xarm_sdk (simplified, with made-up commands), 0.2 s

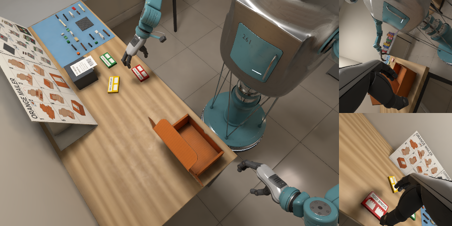R 455 -380 107, -1 -11 -99, 100 -8 -1, 81, tips 15 -1 124, 21 95 125, 4 95 125. L 486 314 153, 29 -31 -91, 30 93 -22, 60, tips 15 -9 124, 21 -84 126, 4 -85 125. Base. Camera 728 265 892, -24 -38 -89, -77 63 -6
right.set_servo_cartesian([455.3, -380.1, 107.4, -179.6, 6.3, 85.6])
right.set_gripper_position(718)
right.move_thumb(15.2, -1.1, 124.3)
right.move_index(21.3, 94.9, 125.3)
right.move_middle(4.4, 95.1, 125.3)
left.set_servo_cartesian([485.6, 313.6, 153.0, -166.5, 21.0, 167.0])
left.set_gripper_position(531)
left.move_thumb(15.3, -9.3, 124.4)
left.move_index(20.7, -83.9, 125.5)
left.move_middle(4.1, -84.7, 125.3)
base.move(0.0, 0.0, 0.0)

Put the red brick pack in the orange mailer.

right.set_servo_cartesian([456.9, -381.3, 63.4, -179.6, 6.3, 85.4])
right.set_gripper_position(626)
right.move_thumb(15.2, 3.9, 124.3)
right.move_index(21.3, 88.9, 125.3)
right.move_middle(4.4, 90.1, 125.3)
left.set_servo_cartesian([485.4, 313.7, 153.1, -166.5, 21.0, 167.0])
left.set_gripper_position(533)
left.move_thumb(15.5, -9.6, 124.4)
left.move_index(20.7, -84.1, 125.5)
left.move_middle(4.1, -84.5, 125.3)
base.move(-0.2, 0.1, 0.0)
